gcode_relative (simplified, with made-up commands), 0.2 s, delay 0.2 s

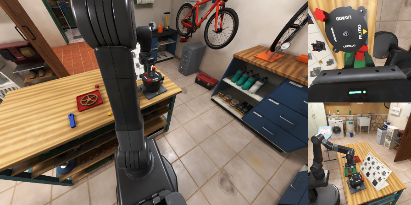R 494 -207 202, 0 0 -100, -98 -22 0, 30. Base. Camera -95 -29 586, 63 -24 -74, -36 -93 0

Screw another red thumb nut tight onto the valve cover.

G91 G1 X3.4 Y-45.6 Z-5.9 A0.0 B0.3 C7.9 S0.0
